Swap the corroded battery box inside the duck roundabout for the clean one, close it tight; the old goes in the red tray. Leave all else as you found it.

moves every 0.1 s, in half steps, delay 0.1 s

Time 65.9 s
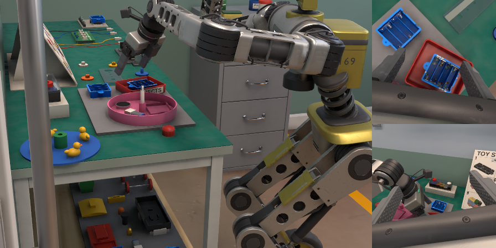C522 R490555646427507432433478571110e530609726 L463610620455585526550500587090e522568542

L431484474500416504500
L433484474500418504500
L438488476501420506500
L450506480501434506500
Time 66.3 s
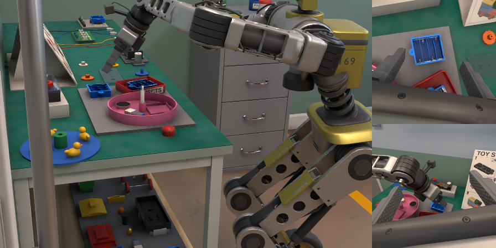C522 R490555646427507432433478571110e530609726 L449607614445583496492500600090e519564556

L465524485498452504500
L481536490498474500500
L494536497500490500500
L500524500
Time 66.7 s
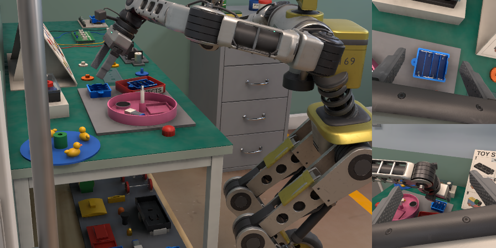C522 R490555646427507432433478571110e530609726 L444613612447583482469500595090e517567564

hold
hold
hold
L502518498
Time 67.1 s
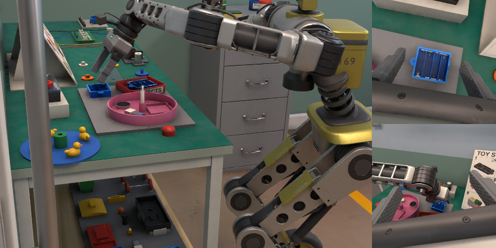C522 R490555646427507432433478571110e530609726 L444614612446583483469500595090e517567564

L504538498
L504546498
L502536500500498500500
L500522500
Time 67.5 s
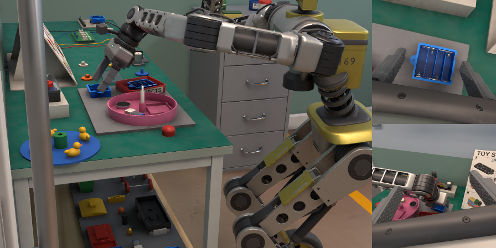C522 R490555646427507432433478571110e530609726 L445622612446583482468500595090e516571563

hold
hold
hold
L500500500500500500481
hold
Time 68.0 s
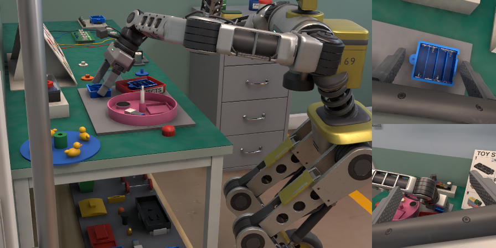C522 R490555646427507432433478571110e530609726 L445623612447583482468500595078e516571563

hold
hold
L500488500
L502470500
L515452493
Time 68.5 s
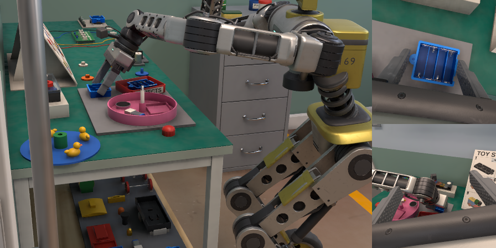C522 R490555646427507432433478571110e530609726 L445622612447583482468500595076e516570563

L538442480
L563444466e522454438
L586456454
L600466447
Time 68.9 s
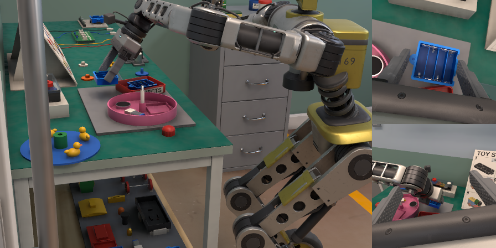C522 R490555646427507432433478571110e530609726 L455610607446582482468499595076e520562551

L603468444
L604466446
L604466446
L602468447
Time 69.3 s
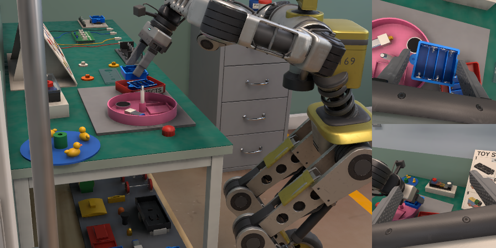C522 R490555646427507432433478571110e530609726 L476603596446582483468499595076e529557535

L598470449e553480439
L582484456e546486452
L559506469
L534520481
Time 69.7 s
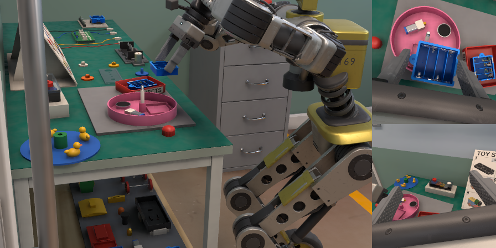C522 R490555646427507432433478571110e530609726 L495598586446582482468499595076e539555524

L515520493
L504512498
L500506500
hold
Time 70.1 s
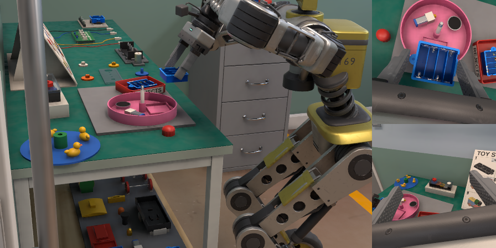C522 R490555646427507432433478571110e530609726 L498602584446583482468500595076e539556523

hold
hold
L486516495
L469534491
L457548486
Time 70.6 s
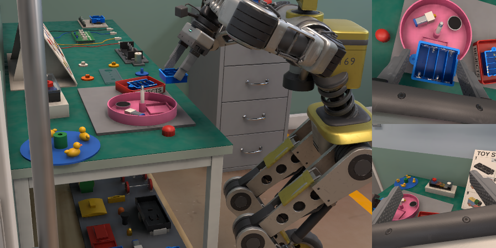C522 R490555646427507432433478571110e530609726 L496604584447583482468500595076e538558522

L457552486
L473554490
L490550497
L498534500
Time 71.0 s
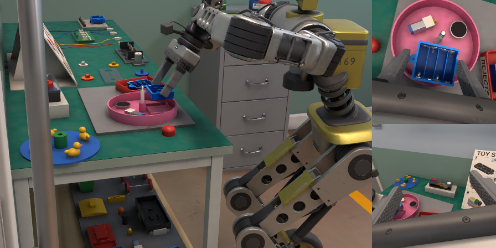C522 R490555646427507432433478571110e530609726 L489615581447583482468500595076e536565521

L500518500
hold
hold
hold
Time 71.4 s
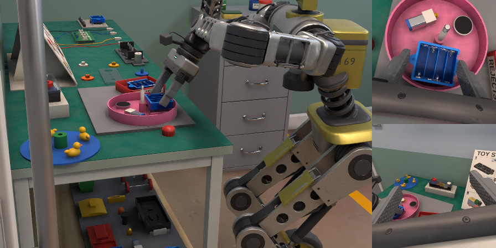C522 R490555646427507432433478571110e530609726 L489619581447583482468500595076e536566521

L500508500
L500516500e498500502
L500518500
L500514500
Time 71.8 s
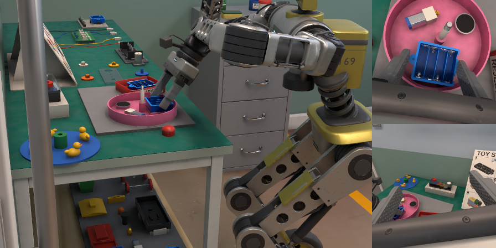C522 R490555646427507432433478571110e530609726 L489621581446583482468500595076e536566522

L500510500
hold
hold
L500502500500500500510
L500502500500500500509
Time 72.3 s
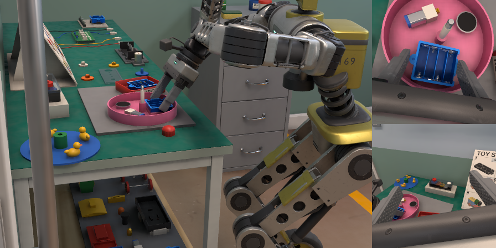C522 R490555646427507432433478571110e530609726 L489622581446582482468500595076e535567522

hold
hold
L500490500
L500470500
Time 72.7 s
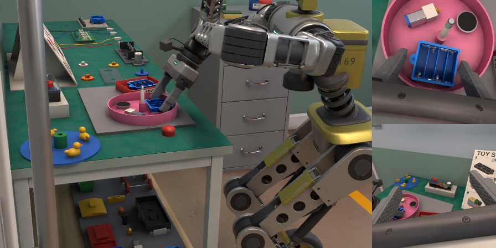C522 R490555646427507432433478571110e530609726 L489622581446583482468500595085e535567522

L498446500
L498424498
L484424483500500500466
L460442457
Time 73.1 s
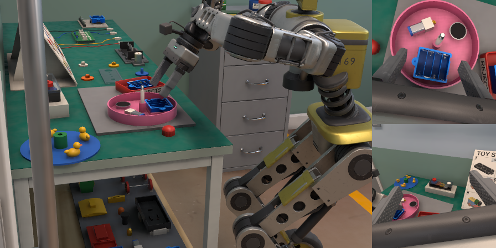C522 R490555647427507432433478571110e530609726 L488608580446582482468500595080e538561521

L438468433500502502500e533500469
L424486418
L420496413
L418502411498502502500
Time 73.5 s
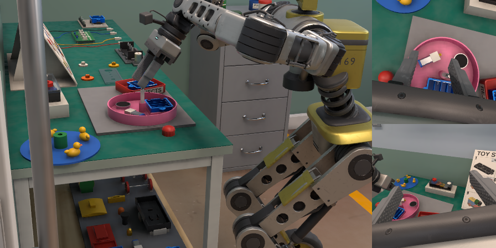C522 R490555646427507432433478571110e530609726 L473604564446582483469500595051e544563515

L417500409
L417500409498502502500
L418500411500502502500
L418502413500502502500
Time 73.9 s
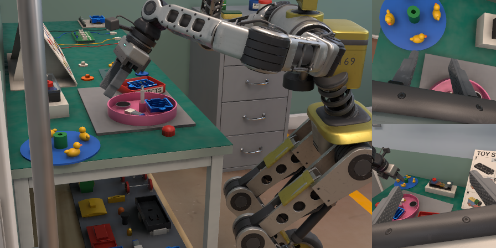C522 R490555646427507432433478571110e530609726 L455604545445582483471500596051e545567513

L420502417
L425506422498502502500e476504520
L442522441
L467548467
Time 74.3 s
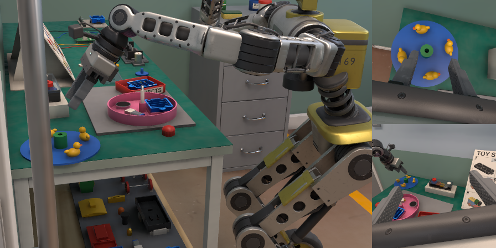C522 R490555646427507432433478571110e530609726 L440606528444581483472500596051e540569517

L485560487
L496550498
L500530502500500502500
L500514502
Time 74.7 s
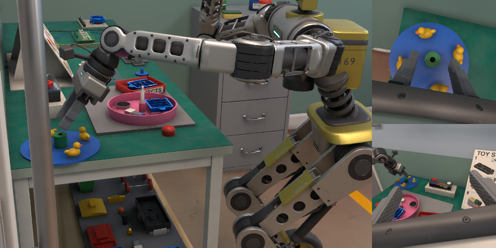C522 R490555646427507432433478571110e530609726 L439616527443581483472500596051e539573516

hold
hold
hold
L492520499
L486540495
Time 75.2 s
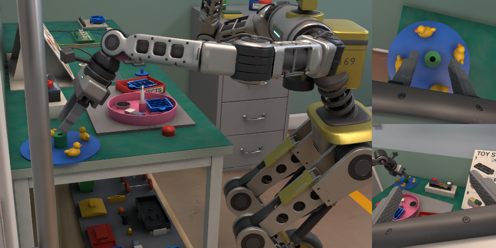C522 R490555646427507432433478571110e530609726 L438617527443581483472500596051e539574517

L488550495
L494542499
L498526500
hold
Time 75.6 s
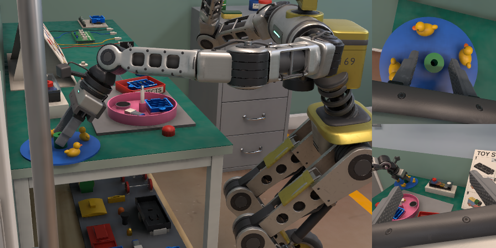C522 R490555646427507432433478571110e530609726 L436626526443581484472500596051e537577518

hold
hold
L500500500500500500460
L500500500500500500460
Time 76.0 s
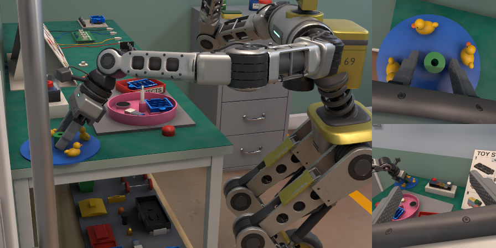C522 R490555646427507432433478571110e530609726 L436626526443581483472500596036e537577518

L500500500500500500464
hold
L500488500
L500466500
L507442509500502500500
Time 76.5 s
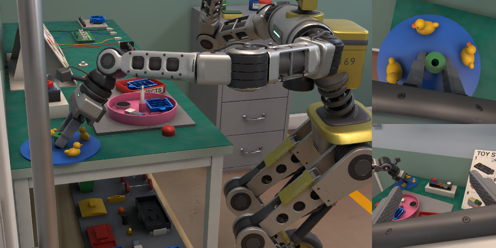C522 R490555646427507432433478571110e530609726 L436625526443581483472500596027e537576518

L521428528500506500500
L541434553500510500500
L561450579500514500500e534470477
L575466594500518500500
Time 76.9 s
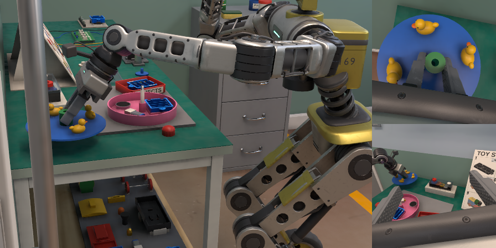C522 R490555646427507432433478571110e530609726 L442612534442581486477500597027e542571514

L579470601500520500500
L579470601500520498500
L579470601500520498500
L577470601502520500500
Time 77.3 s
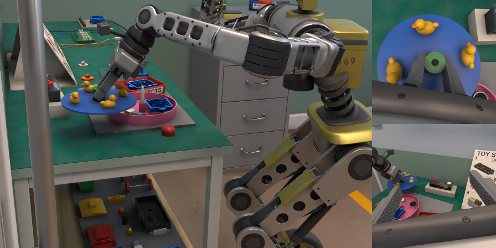C522 R490555646427507432433478571110e530609726 L459605555441581494491501600027e546567512

L577470599502520500500
L570478590500518498500e497472510
L559488575500514498500e491480513
L539506553500510500500e491492509
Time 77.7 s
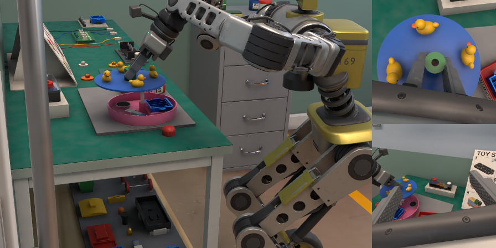C522 R490555646427507432433478571110e530609726 L474599574441581502504501600027e546563514

L518526524
L505536508
L500534500
L500524500
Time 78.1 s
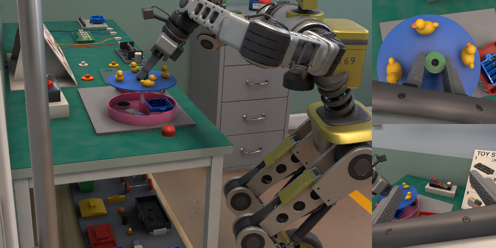C522 R490555646427507432433478571110e530609726 L478604579441580504507500600027e545565514

L500516500
L500508500
L500504500
hold
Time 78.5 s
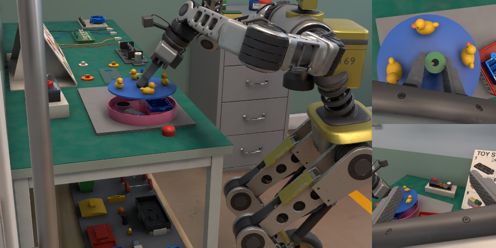C522 R490555646427507432433478571110e530609726 L478607579441580504507500600027e544566513

hold
hold
L500504498
L500508498
L500510500
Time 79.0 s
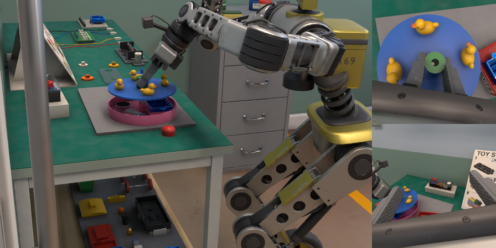C522 R490555646427507432433478571110e530609726 L478609579441580504507500600027e544566513

L500508500
hold
L500502500
L500500500
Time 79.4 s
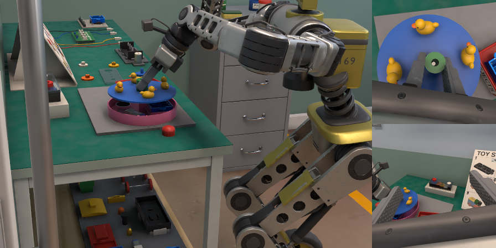C522 R490555646427507432433478571110e530609726 L478610579441580504507500600027e544567513

hold
L500502500
L500514500
L500530500
L500536500
L500530500502500500523
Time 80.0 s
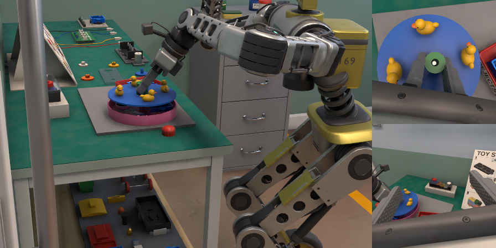C522 R490555646427507432433478571110e530609726 L478614579441581504507500600027e544569513

L500518500
hold
hold
hold
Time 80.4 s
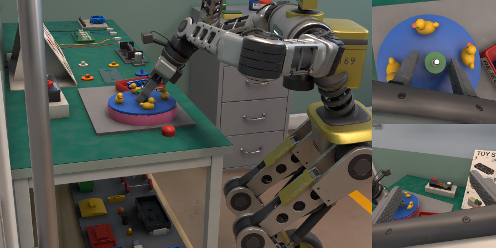C522 R490555646427507432433478571110e530609726 L478617579441580505507500600050e544570513

hold
L500476500
L502454498500498498500e504474504
L507442485499484492500e503464508
L516448472499468484500e497464512
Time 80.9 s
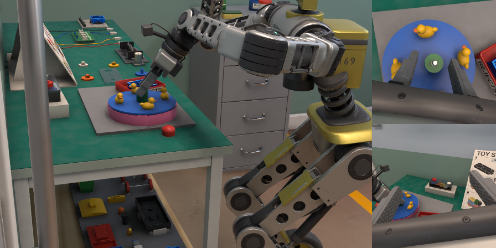C522 R490555646427507432433478571110e530609726 L478610578443582502503500600050e544566514

L524468460502450478500e495470514
L530492451506436473500
L533504445509430471500
L535504447511430471500
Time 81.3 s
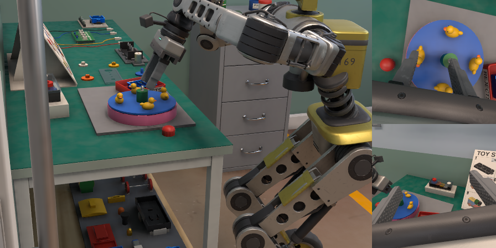C522 R490555646427507432433478571110e530609726 L484606568462591485461499592050e544562516

L536502451516432472500
L534502453520432476500
L534502455522430478500
L532502457524430480500e526508478
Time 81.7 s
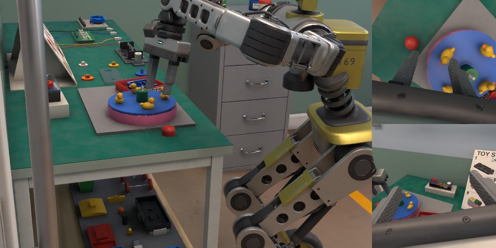C522 R490555646427507432433478571110e530609726 L492606558488598486421499561050e546563513

L529506461525436486500e534510473
L525514466523444490500
L516538476515462493500
L507560489508480497500
